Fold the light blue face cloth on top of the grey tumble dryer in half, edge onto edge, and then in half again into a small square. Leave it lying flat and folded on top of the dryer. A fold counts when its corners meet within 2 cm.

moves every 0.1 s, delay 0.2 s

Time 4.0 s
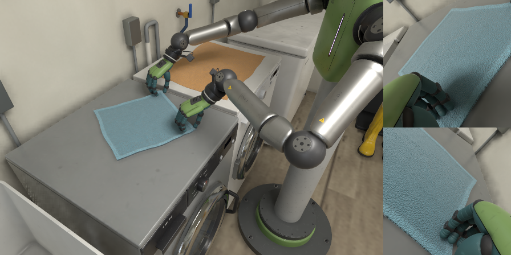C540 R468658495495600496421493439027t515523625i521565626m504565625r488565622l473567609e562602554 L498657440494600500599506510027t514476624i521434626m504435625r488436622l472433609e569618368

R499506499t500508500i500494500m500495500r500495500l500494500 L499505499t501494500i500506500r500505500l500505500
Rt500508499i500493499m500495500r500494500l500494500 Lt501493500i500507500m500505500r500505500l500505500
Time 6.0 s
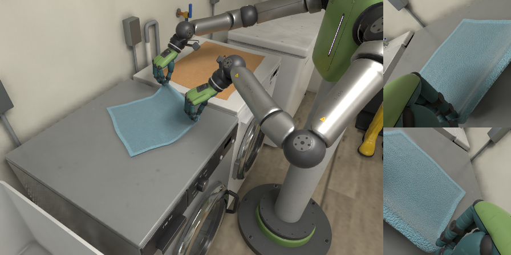C540 R474645495494600496421493439000t516535625i521550625m505549625r487547622l472549610e564599563 L504644441493600499599507510000t515464625i521449626m502451625r487453622l472451609e568615367

R527471504 L527471503
R521478503 L521479503
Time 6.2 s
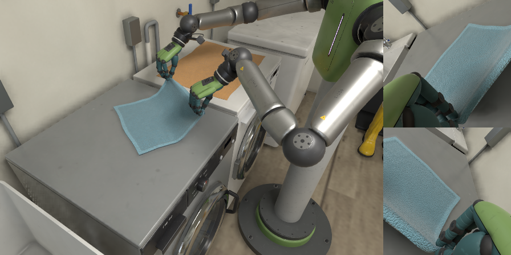C540 R478639496494600496421493439000t516535625i521550625m505549625r487547622l472549610e565596567 L508638442493600499599507510000t515464625i521449626m503451625r487453622l472451609e567613366

R510490502 L510491501
hold
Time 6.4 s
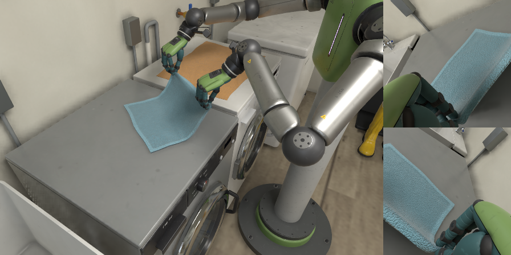C540 R484633497494600496421493439000t516535625i521550625m505549625r487547622l472549610e568594572 L514632442493600500599507510000t515464625i521449626m503451625r487453622l472451609e566613367

hold
hold
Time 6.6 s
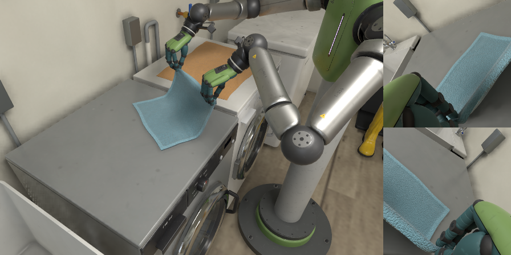C540 R487631497494600496421493439000t516535625i521550625m505549625r487547622l472549610e569594574 L517629443493600500599507510000t515464625i521449626m503451625r487453622l472451609e566612367

hold
hold
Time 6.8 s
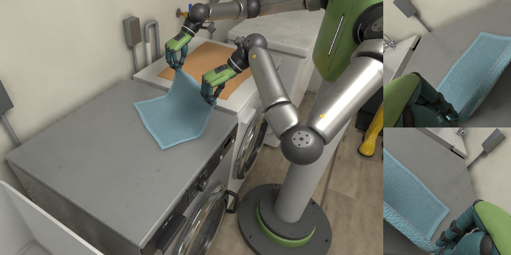C540 R487631497494600496421493439000t516535625i521550625m505549625r487547622l472549610e569594574 L517630443493600499599507510000t515464625i521449626m503451625r487453622l472451609e566612367

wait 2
R488503492498502504500 L484503491500503500500
R475506485496505507500 L469506482500505500500
R471509482496505508500 L464509477500505500500
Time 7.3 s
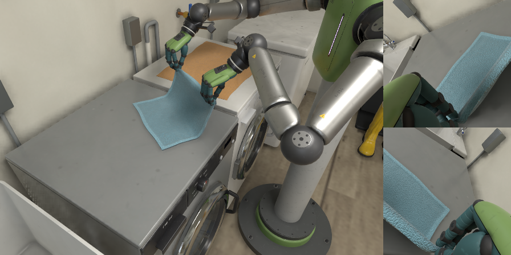C540 R487631497494600496421493439000t516535625i521550625m505549625r487547622l472549610e569594574 L517630443493600499599507510000t515464625i521449626m503451625r487453622l472451609e565612367

R472511484496503508500 L466511479
R471514485497502507500 L467513481500502500500e503493491
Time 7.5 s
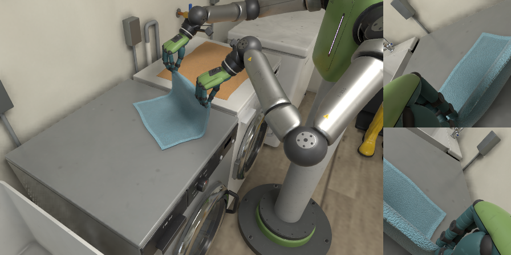C540 R481632494489599493420487442000t516535625i522550625m505549625r487547622l472549610e567595570 L510631439493600500600507507000t515464625i521449626m503451625r487453622l472451609e567611364

R470516485497501507500 L467516482e501495494
R471518485497500506500 L469518484e501499498
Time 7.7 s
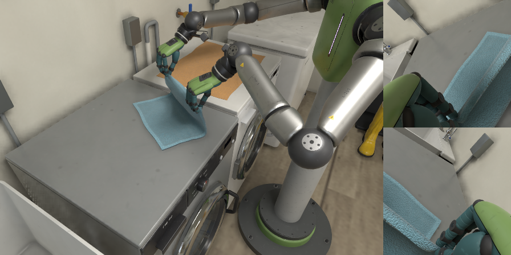C540 R475634490484598490419481444000t516535625i522550626m505549625r487547622l472549610e565598566 L503633435494600500600506504000t515464625i521449626m503451625r487453622l472451609e568609361

R474520488498500505500 L473519486500500501500e501501500
R477521490499500504500 L477520488
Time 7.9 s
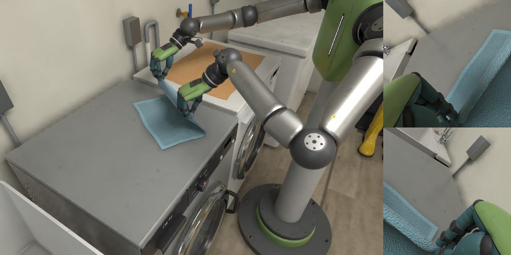C540 R468637486479597488420476445000t516535625i522550626m505549625r487547622l472549610e563600560 L496636431494600500600506503000t515464625i521449626m503451625r487453622l472451609e568608360

R482521492499500503500 L481521490
R485519493499500503500 L484520492
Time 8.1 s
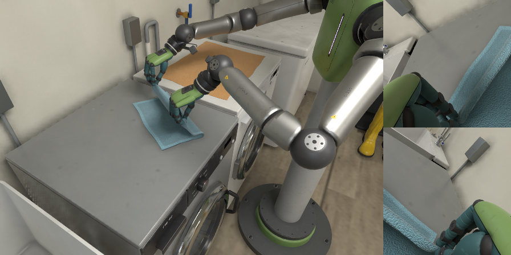C540 R463641484476596486421472446000t516535625i522550626m505549625r487547622l472549610e561601555 L490640428494600500600506503000t515464625i521449626m503451625r487453622l472451609e568608360

R487519494 L487520493
R490519495499501502500 L490520494
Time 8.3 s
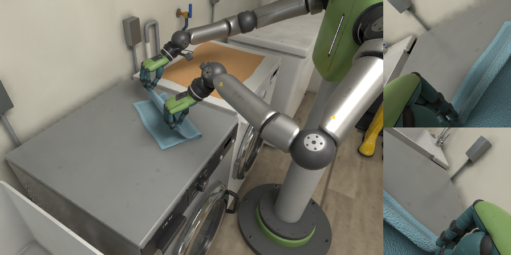C540 R458646481474595486421470446000t516535625i522550626m505549625r487547622l472549610e560602549 L486645426494600500600506503000t515464625i521449626m503451625r487453622l472451609e568609361

R493519497 L493520496
R496512499 L496512498
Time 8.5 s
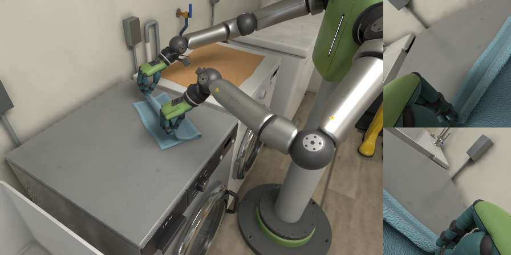C540 R455650480473595485422469446000t516535625i522550626m505549625r487547622l472549610e559603545 L483649424493600500600507503000t515464625i521449626m503451625r487453622l472451609e569610361

hold
hold
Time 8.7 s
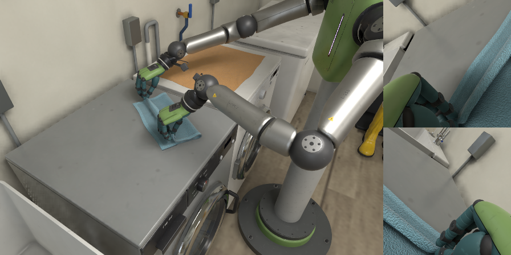C540 R454654479471595485422468447000t516535625i522550626m505550625r487547622l472549610e559604542 L481653423493600500600507503000t515464625i521449626m503451625r487453622l472451609e569611362

hold
R499499500t505543477i496476487m500489494r500501500l500501500 L499499499t506459478i497525487
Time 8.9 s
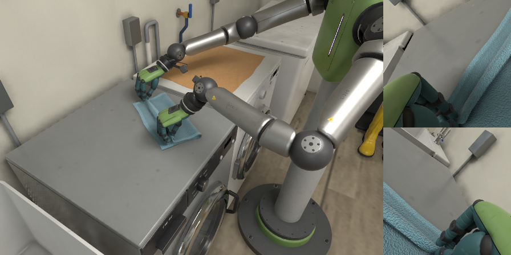C540 R453655479471595484422468447000t516535625i522550626m505550625r487547622l472549610e559605541 L481654423493600500600507503000t515464625i521449626m503451625r487453622l472451609e569612362

R498498499t502526490i499493497m499504500r498515504l497509502 L497498499t504470486i499515493m502503497r499494501l499494501
R497497498t499485502i500528504m498534504r497538505l495531502 L496497500t501495497i500495499m501489500r500486501l498484501
R497497498t499455499i501548501m499553501r499552501l497549495 L497497500t500514500i499481500m500479501r500477500l499477500
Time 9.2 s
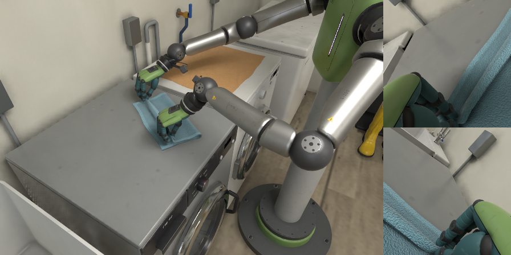C540 R453655479471595485422468447000t516535625i522550626m506550626r488547622l472549610e559605541 L481654423493600500600507503000t515464625i521449626m503451625r487453622l472451609e569612362

R497497498t499447497i499552496m499547498r501544496l502541493 L497497500t499518500i499480500m500483500r500483499l500483500
R497497498t500461495i498533494m499525496r503525495 L496497500t500519501i498481499m500485500r501491499l501491499
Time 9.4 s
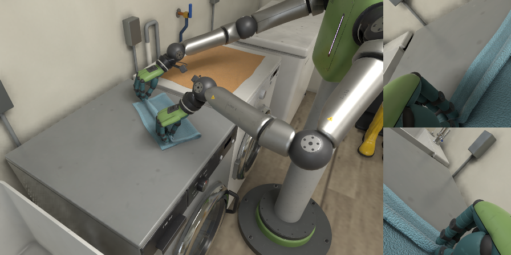C540 R453654479471595485422468447004t516538625i522556627m505558627r486561626l469559612e558604540 L480653423493600500600507503000t516463624i523448626m504447625r487447623l471446610e568611363

R497498498t500478494m499510497r502511496l503511494 L496497500t500508500i499492499m501494500r500494499l502494499
R497497498t500487495l502506496 L496495499t500501500i500498500l501496499
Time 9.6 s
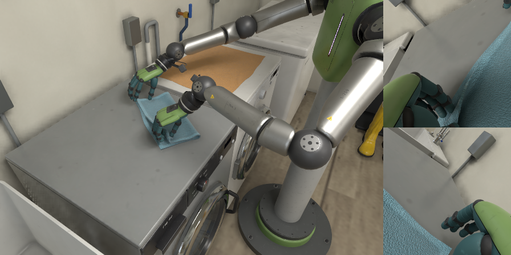C540 R452653478471594484422467447075t515503627i523591628m505596628r486596625l468593608e558604539 L480653423493600500600507503023t515472624i521435626m503433626r487433622l471431610e568611363

R495488497i500504499 L495484496
R492478496r500501500l501500500 L494474494
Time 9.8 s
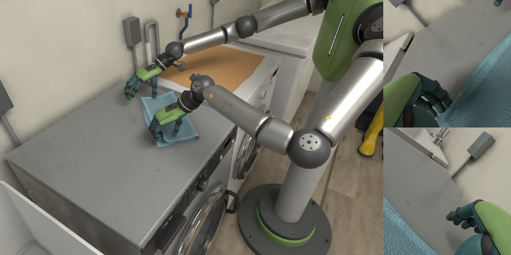C540 R451653478471595485422468447096t515488623i521602625m504604626r487605622l471600605e557603538 L479652423493600500600507503039t515480624i520426625m504428625r488431622l472428610e568611363

R494473497t500504502e493484501 L495474494i500501500
R498473500t501507503 L498481496500501500500
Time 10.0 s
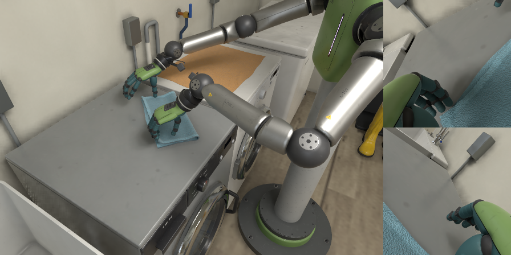C540 R450651477471595485422468447096t515481620i520603625m504606625r488606621l472604602e557602538 L478649422493600500600507503038t515479624i521427626m504427626r487427621l472425609e567610363

R507474508t501507503 L502488499500506500500
R515473514t500505502 L506493500500511500500
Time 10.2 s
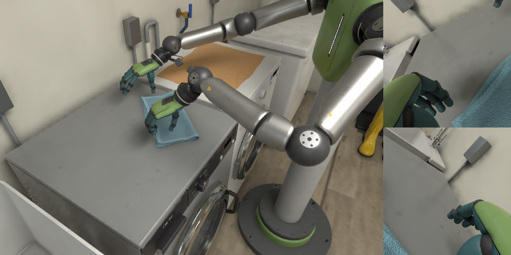C540 R449645476471595485422467447096t515480620i521605624m504606625r487607621l472603603e555599537 L477643421493600500600507504037t515479624i521427626m504427626r487427621l472425609e566608362

R524473524 L510496501500518500500e508490483
R530473530 L513497502500523500500
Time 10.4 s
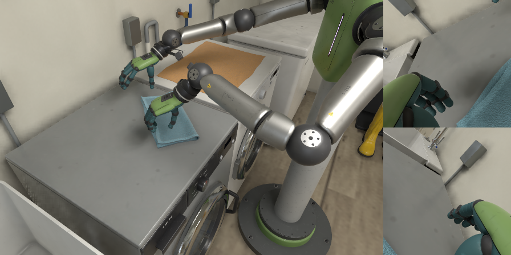C540 R450639478471595485422468447096t516486622i521606624m504606625r487607622l472602603e555597541 L477641421493600500600507500037t515479624i521427626m504427626r487427621l472425609e566606361

R534476533 L514497501501524500500
R535478533 L515500501501524500500
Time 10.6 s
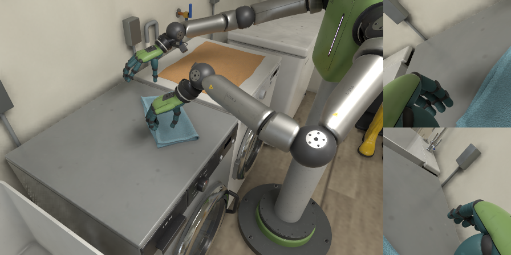C540 R455633482471594485422467447096t515487623i521606624m504606625r487607622l472602603e557596551 L479640421493600501599507487037t515479624i521427626m504427626r487427621l472425609e567604358

R533480531 L513501501500522500500
R530482529 L511502502500519500500
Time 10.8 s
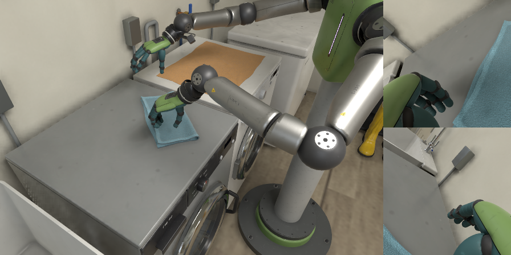C540 R462628490471594485422467447096t515488623i521606624m504606625r487607622l472602603e562596562 L482639421493600502595507470037t515479624i521427626m504427626r487427621l472425609e570602354

R528484528e522491533 L510506501500518500500
R527486526e523490531 L509510500500517499500
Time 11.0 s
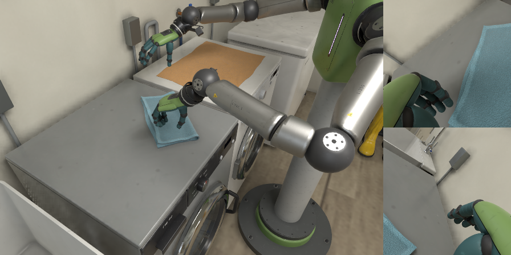C540 R469624496471594485422467447096t515488623i521606624m504606625r487607622l472602603e567595571 L485639422493600503589507454037t515479624i521428626m504427626r487427621l472425609e572601351

R528487527 L509513501501516499500
R526490525 L508512501501514500500
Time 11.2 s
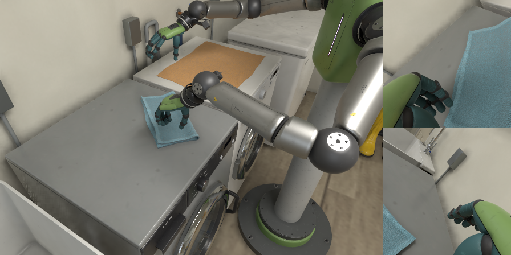C540 R475620503471594485422467447096t515488623i521606624m504606625r487607622l472602603e572594578 L487640422494600504582507443037t515479624i521428626m504427626r487427621l472425609e573600350

R516494515 L505508500500509500500
hold
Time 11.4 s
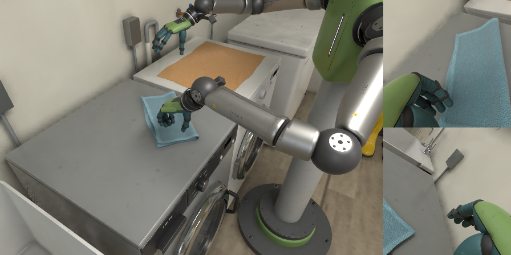C540 R481617509471594485422467447096t515488623i521606624m504606625r487607622l472602603e577592584 L489643422495600505574507433037t515479624i521428626m504427626r487427621l472425609e574600349

R500501500 L500501500
hold
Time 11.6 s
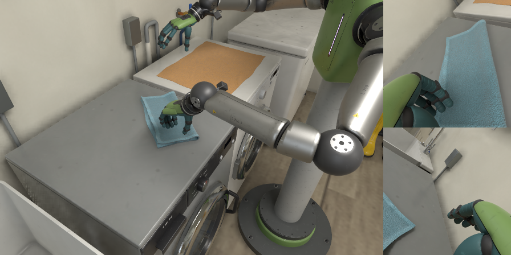C540 R485616512471594485422467447096t515488623i521606624m504606625r487607622l472602603e581591588 L490645422495600505569507428037t515479624i521428626m504427626r487427621l472425609e574600349

R500500500 L500501500500501500500
L498503500500507500500
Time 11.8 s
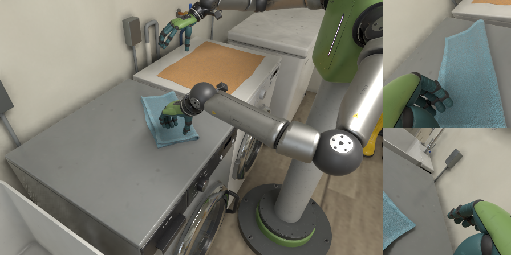C540 R485616512471595485422468447096t515488623i521606624m504606625r487607622l472602603e581591588 L490645422495600505568507427037t515479624i521428626m504427626r487427621l472425609e574600349

L497504500500513500500
L496506501500516500500
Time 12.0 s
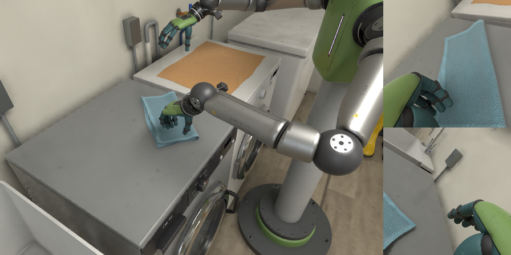C540 R485616513471595485422468447096t515488623i521606624m504606625r487607622l472602603e581591588 L490645422495600505568507427037t515479624i521428626m504427626r487427621l472425609e574600349

L496507501500516500500
L496508500500516500500
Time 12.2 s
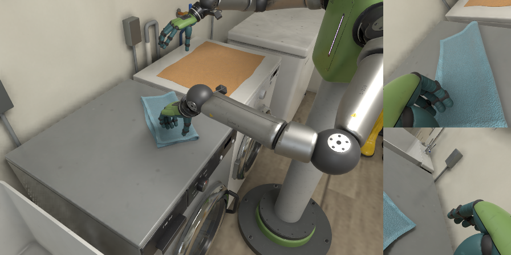C540 R485616512471595485422468447096t515488623i521606624m504606625r487607622l472602603e581591588 L490646422496600506561507421037t515479624i521428626m504427626r487427621l472425609e573600350

L496509500500514500500
L497511500500512500500
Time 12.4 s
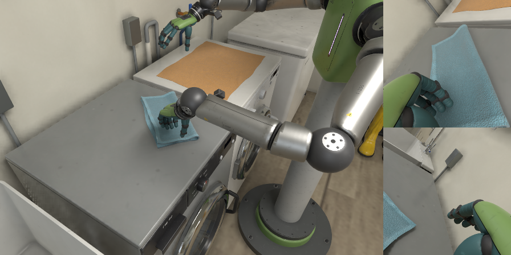C540 R485616512471595485422468447096t515488623i521606624m504606625r487607622l472602603e581591588 L489648423497600506550507414037t515479624i521428626m504427626r487427621l472425609e571601352

L498511500500508500500
L499512499500504500500
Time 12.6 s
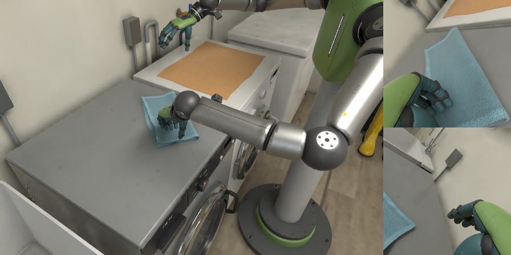C540 R485616512471595485422468447096t515488623i521606624m504606625r487607622l472602603e581591588 L488650423497600506541507409037t515479624i521428626m504427626r487427621l472425609e569602355

L499513500
L500514500
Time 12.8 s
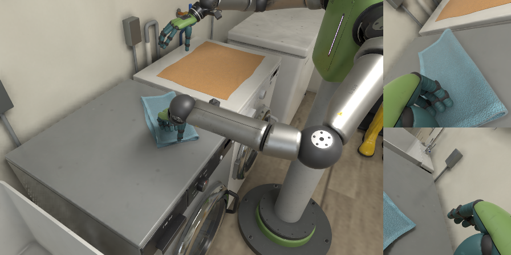C540 R485616512471595485422468447096t515488623i521606624m504606625r487607622l472602603e581591588 L488652423498600507534507406037t515479624i521428626m504427626r487427621l472425609e568603356

L500513500
L500508500
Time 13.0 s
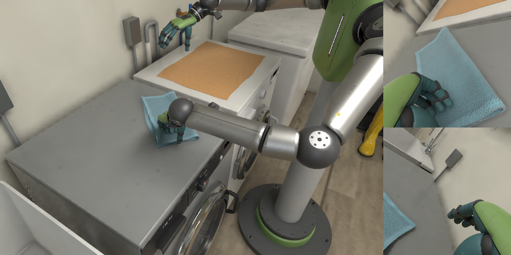C540 R485616512471595485422468447096t515488623i521606624m504606625r487607622l472602603e581591588 L487655423498600507533507406037t515479624i521428626m504427626r487427621l472425609e568605357

hold
hold
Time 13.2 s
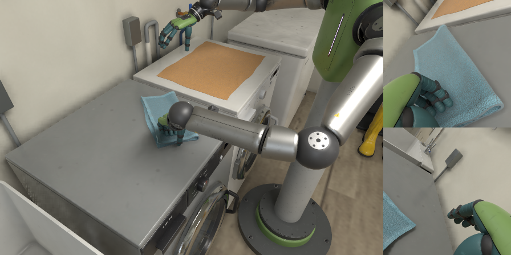C540 R485616512471595485422468447096t515488623i521606624m504606625r487607622l472602603e581591588 L487657423497600507533508406036t515479624i521428625m504428625r487427621l472425609e568606358

Lt500495500i500505500m500505500r500504500l500505500
hold
Li500505500r500504500l500505500
Lt500495500i500506500m500505500r500504500l500505500
